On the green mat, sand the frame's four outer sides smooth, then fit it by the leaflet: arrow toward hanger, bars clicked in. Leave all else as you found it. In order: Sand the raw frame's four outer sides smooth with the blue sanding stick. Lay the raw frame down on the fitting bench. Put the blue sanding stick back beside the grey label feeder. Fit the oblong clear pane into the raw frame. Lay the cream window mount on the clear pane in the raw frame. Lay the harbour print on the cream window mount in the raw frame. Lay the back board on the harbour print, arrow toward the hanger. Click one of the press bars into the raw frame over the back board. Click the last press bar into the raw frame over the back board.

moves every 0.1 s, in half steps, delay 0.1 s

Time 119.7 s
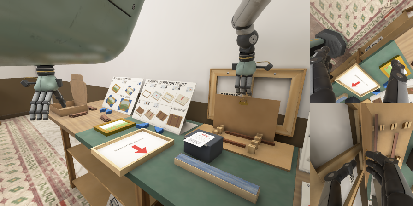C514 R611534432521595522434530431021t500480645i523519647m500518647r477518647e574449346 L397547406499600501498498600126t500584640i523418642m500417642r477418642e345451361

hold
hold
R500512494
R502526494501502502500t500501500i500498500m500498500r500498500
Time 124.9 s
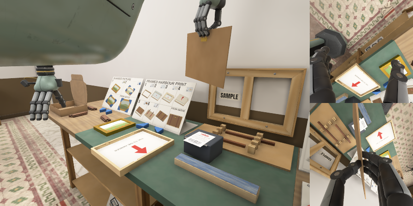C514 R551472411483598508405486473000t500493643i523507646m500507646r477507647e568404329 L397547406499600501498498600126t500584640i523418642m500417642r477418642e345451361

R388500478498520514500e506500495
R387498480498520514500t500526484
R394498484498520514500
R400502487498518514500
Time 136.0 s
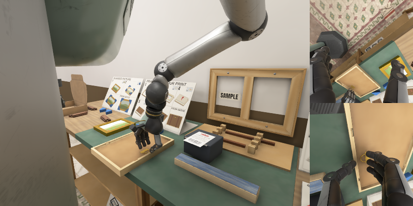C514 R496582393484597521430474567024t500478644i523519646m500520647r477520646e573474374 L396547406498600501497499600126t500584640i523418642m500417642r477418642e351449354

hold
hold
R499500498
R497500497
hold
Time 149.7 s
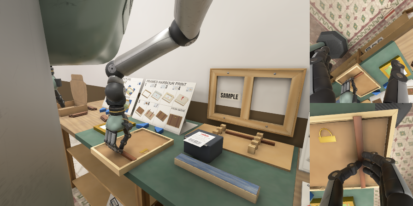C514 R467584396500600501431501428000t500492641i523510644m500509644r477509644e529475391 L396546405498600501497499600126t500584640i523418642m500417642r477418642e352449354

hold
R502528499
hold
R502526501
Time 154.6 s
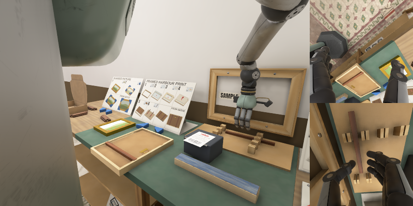C514 R610574424501600499428500431027t500477644i523522646m500522646r477521646e587464362 L396547406498600501497499600126t500584640i523418642m500417642r477418642e351450354

hold
hold
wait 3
R497496497
R495496496
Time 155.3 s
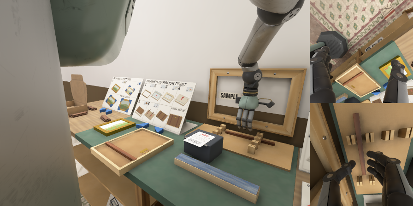C514 R612575425502600500428501431027t500477644i523522646m500522646r477521646e586465364 L396547406498600501497499600126t500584640i523418642m500417642r477418642e351450354

hold
hold
hold
R502516494499496502500
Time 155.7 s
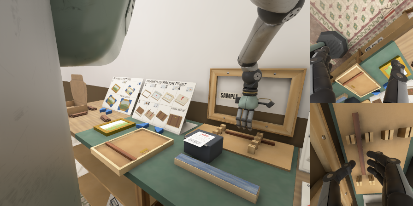C514 R612575425502600500428501431027t500477644i523522646m500522646r477521646e586465363 L396547406498600501497499600126t500584640i523418642m500417642r477418642e351450354

R502534492501492504500
R502542494501492502500t500502500i500499500m500499500r500499500
R499538496t500500501
R497532495500498500500t500502500
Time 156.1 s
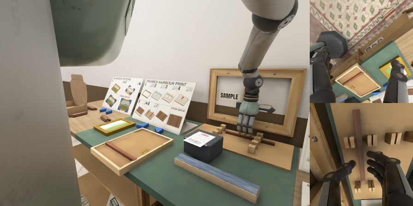C514 R613582424500600500431500427026t500477644i523521646m500521646r477521646e584469365 L396547406498600501497499600126t500584640i523418642m500417642r477418642e351450354

R499526496t500507498i500496499m500496499r500496499
R497514497t500501500i500500501m500500501r500500501
Rt500499501i500501501m500501501r500501501
Rt500497501
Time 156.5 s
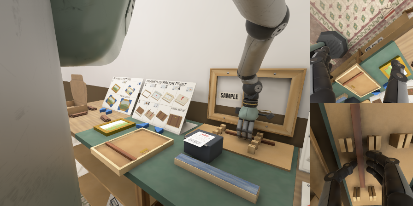C514 R612587424499600500431499427022t500480644i523519646m500520646r477519646e581474367 L396547406498600501497499600126t500584640i523418642m500417642r477418642e351450354

Rt500500501i500499500m500499500r500498500
Rt500505500i500495500m500495500r500495500
R499498498r500494500
Rt500505500i500495500m500495500r500495500
Rt500505500i500495500m500495500r500495500
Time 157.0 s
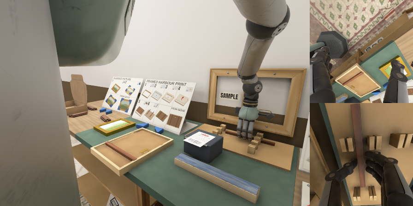C514 R613587424500600500431500427018t500482645i523517647m500517647r477516647e581474367 L396547406498600501497499600126t500584640i523418642m500417642r477418642e351450354

Rt500505498i500497499m500497499r500497499
Rt500517492i500492496m500492496r500491496
Rt500527485i500486494m500486494r500486494
Rt500528485i500485494m500486494r500485494
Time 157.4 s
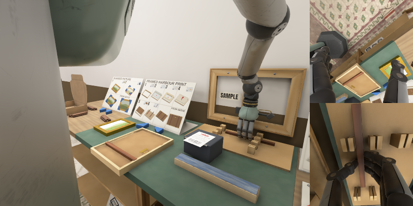C514 R613587424500600500431500427012t500484645i523514646m500514646r477513647e581474367 L396547406498600501497499600126t500584640i523418642m500417642r477418642e351450354

Rt500528484i500484494m500485494r500484493
Ri500484493m500484493
hold
hold
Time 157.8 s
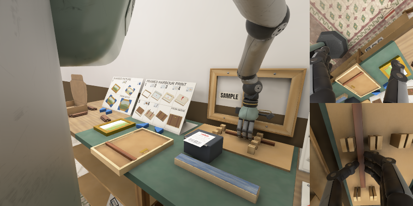C514 R612587424499600500431499427010t500486644i523514646m500513646r477513646e581474367 L396547406498600501497499600126t500584640i523418642m500417642r477418642e351450354

R499476498
R497452497
R491434495
R478426496
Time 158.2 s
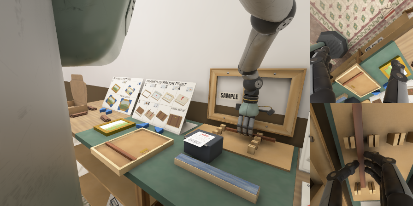C514 R612581424500600500431500427010t500486644i523514646m500513646r477513646e584471365 L396547406498600501497499600126t500584640i523418642m500417642r477418642e351450354

R444440498
R409462498
R390476499
R384480499500502500500
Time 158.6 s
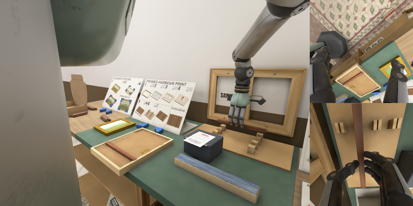C514 R598570424500600500432500427010t500486644i523514646m500513646r477513646e590462360 L396547406498600501497499600126t500584640i523418642m500417642r477418642e351450354

R381480501
R382482499
R380482498
R380482496
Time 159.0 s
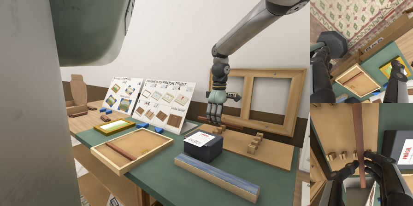C514 R573567425500600500431500428010t500486644i523514646m500513646r477513646e589460360 L396547406498600501497499600126t500584640i523418642m500417642r477418642e351450354

R380482498e466494538
R382482499e457486546
R384480499
R382482499
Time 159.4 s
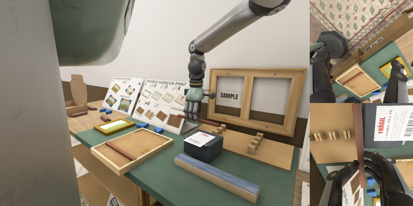C514 R547563425501600500431501427010t500486644i523514646m500513646r477513646e583458368 L396547406498600501497499600126t500584640i523418642m500417642r477418642e351449354

R382482499
R382484497
R382494497e427504551
R386508498e418510551
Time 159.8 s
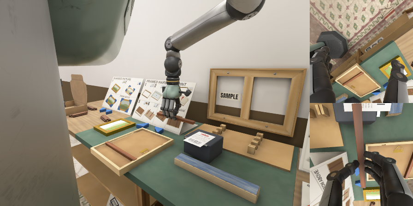C514 R521560425501600500431501427010t500486644i523514646m500513646r477513646e571458378 L396547406498600501497499600126t500584640i523418642m500417642r477418642e351449354

R390530499e414524546
R399550497e414536537
R419562499e426548524
R440564499502502501500
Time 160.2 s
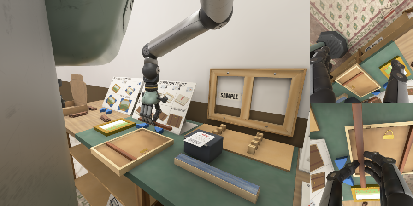C514 R498568425501600500431501427010t500486644i523514646m500513646r477513646e554463387 L396547406498600501497499600126t500584640i523418642m500417642r477418642e351449354

R463552498r500483492
R480534496
R492516498
hold
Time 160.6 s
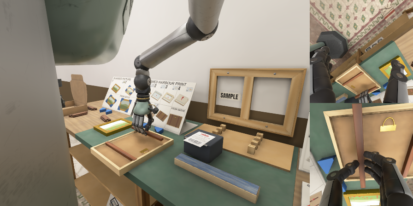C514 R490579425501600500431501428010t500486644i523514646m500513646r477513646e544471389 L396547406498600501497499600126t500584640i523418642m500417642r477418642e351449354

hold
hold
R501498498
hold
R502498499
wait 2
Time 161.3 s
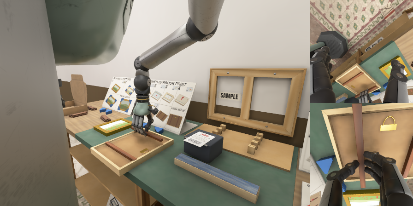C514 R490579425501600501431501428010t500486644i523514646m500513646r477513646e544471389 L396547406498600501497499600126t500584640i523418642m500417642r477418642e351449354

hold
R501506496497500503500
R501514498494498505500
R502514499493498504500
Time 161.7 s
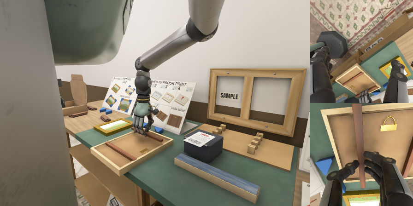C514 R490580425499600499431499428010t500486644i523514646m500513646r477513646e544472389 L396547406498600501497499600126t500584640i523418642m500417642r477418642e351449354

R501512496493498504500
R501508496
R501506498
R501510498
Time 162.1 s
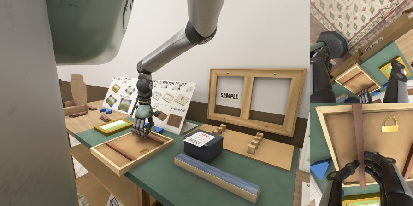C514 R491583425497600495432494427010t500486644i523514646m500513646r477513646e543474389 L396547406498600501497499600126t500584640i523418642m500417642r477418642e351449354

R501514498
hold
R499502496
hold
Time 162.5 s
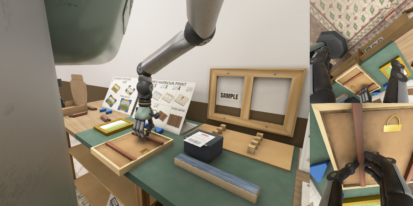C514 R490585425497600495432495427010t500486644i523513646m500513646r477513646e542475389 L396547406498600501497499600126t500584640i523418642m500417642r477418642e351449354

R501500496
hold
R501492496
R501482496
R501478498
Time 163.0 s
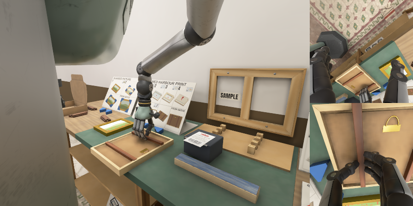C514 R490584425497600495432495427010t500486644i523513646m500513646r477513646e542475389 L396547406498600501497499600126t500584640i523418642m500417642r477418642e351449354

R501480498
R501488498
hold
hold
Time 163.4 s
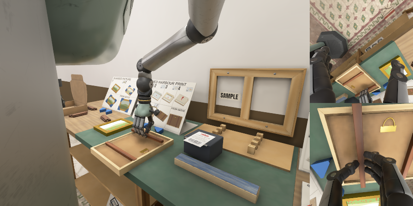C514 R490581425497600495432495427010t500486644i523513646m500513646r477513646e543473389 L396547406498600501497499600126t500584640i523418642m500417642r477418642e351449354

hold
R501502498502502499500
R501506498504502499500
R501508498
R501508498
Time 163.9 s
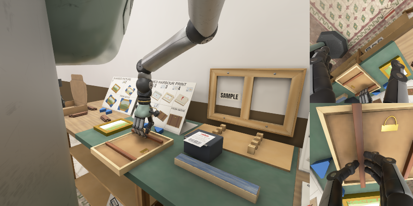C514 R490582425497600497431496428010t500486644i523513646m500513646r477513646e543474389 L396547406498600501497499600126t500584640i523418642m500417642r477418642e351449354

R499512498t500527486i500483493
R499514498
R501508498
hold
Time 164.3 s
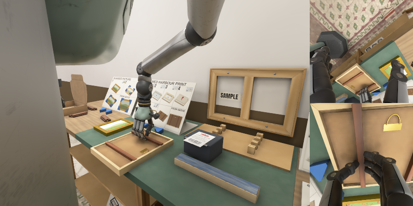C514 R490585425497600497431496428010t500486644i523513646m500513646r477513646e543475388 L396547406498600501497499600126t500584640i523418642m500417642r477418642e351449354

hold
R501500498t500521489i500487494m500488495r500487494
Rt500507497i500496498m500496498r500495498
Rt500499500i500501500m500501500r500501500
hold
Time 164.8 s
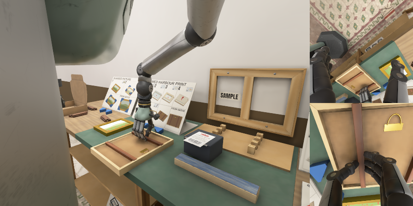C514 R490586425497600497431496428011t500485644i523514646m500514646r477514646e542476388 L396547406498600501497499600126t500584640i523418642m500417642r477418642e351449354

hold
R501496496t500500499i500501500m500501500r500501500
R504490495501500498500t500498500i500503500m500503500r500502500
R507486492503500497500t500502500i500499500m500499500r500499500
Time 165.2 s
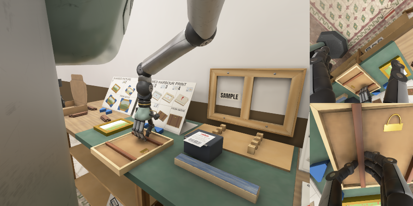C514 R490585425498600497431496428015t500483644i523516646m500516646r477515647e543476388 L396547406498600501497499600126t500584640i523418642m500417642r477418642e351449354

R508488488505502497500t500511496i500493498m500493498r500493498
R508492486505502497500t500522490i500487496m500487496r500487495
R507496490503500497500t500498502i500501501m500501501r500500501
Rt500498502i500501501m500501501r500501501
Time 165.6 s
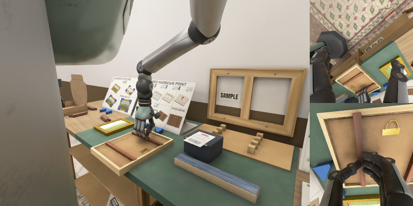C514 R492583423500600500431500428000t500495640i523509644m500509644r477508644e545474388 L396547406498600501497499600126t500584640i523418642m500417642r477418642e351449354

Rt500490505i500505503m500504502r500506503
Rt500495503i500501501m500500501r500501501
Rt500501502i500496501m500497501r500496501
Rm500496500
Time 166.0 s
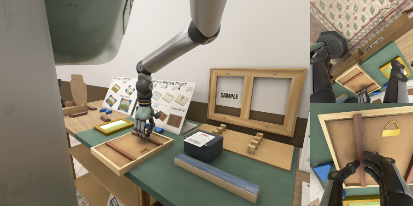C514 R492583423501600500431501428007t500487644i523513647m500512647r477512647e545474388 L396547406498600501497499600126t500584640i523418642m500417642r477418642e351449354

Rt500504501i500499500m500498500r500499500
Rt500505500m500501500
R501500498t500506498i500495498m500497499r500495498
Rt500506497i500494498m500496499r500494498
